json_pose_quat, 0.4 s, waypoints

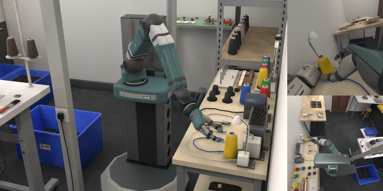R 489 534 866, 0 84 -54, 100 0 0, 39, tips 15 10 124, 15 84 125, 6 44 74. Base. Camera 1762 750 1612, -84 -35 -41, -37 93 -4
{"arm": {"position": [0.489, 0.534, 0.866], "rotation": [0.341, -0.621, -0.619, -0.341], "gripper": 0.039, "thumb": [0.015, 0.010, 0.124], "index": [0.015, 0.084, 0.125], "middle": [0.006, 0.044, 0.074]}, "base": [0.000, 0.000, 0.000]}

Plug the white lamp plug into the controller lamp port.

{"arm": {"position": [0.475, 0.530, 0.865], "rotation": [0.342, -0.619, -0.620, -0.339], "gripper": 0.038, "index": [0.015, 0.083, 0.125]}}
